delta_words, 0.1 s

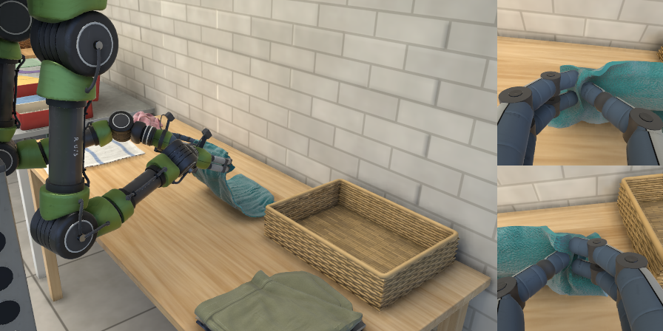R -54 583 1326, 71 42 57, 62 0 -78, 0, tips 0 -18 143, 12 -2 145, -12 -2 143. L -166 583 1466, 73 38 57, 62 0 -79, 0, tips 0 9 145, 12 -8 146, -12 -9 147. Base. Camera 777, 1 41 91, 100 -2 0

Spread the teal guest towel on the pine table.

R left 23 down 27 near 19 tipnear 1 ccw 1 tipleft 1t500521490i500483490m500486492 L left 24 down 26 near 19 tipaway 1 tipright 1t500474484i500521489m500522489 B500500500
